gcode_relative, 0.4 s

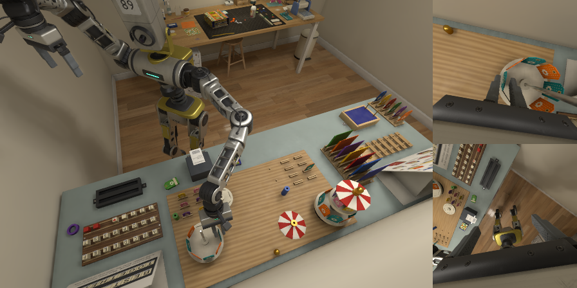R 398 -67 565, 0 0 -100, 0 -100 0, 110. L 549 549 123, 31 29 -91, 69 -73 0, 20. Base. Camera 682 619 921, -51 -27 -82, -44 90 -2

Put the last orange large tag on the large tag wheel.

T2 G91 G1 X-41.1 Y23.8 Z50.8 A0.0 B-0.1 C1.8 S19.9
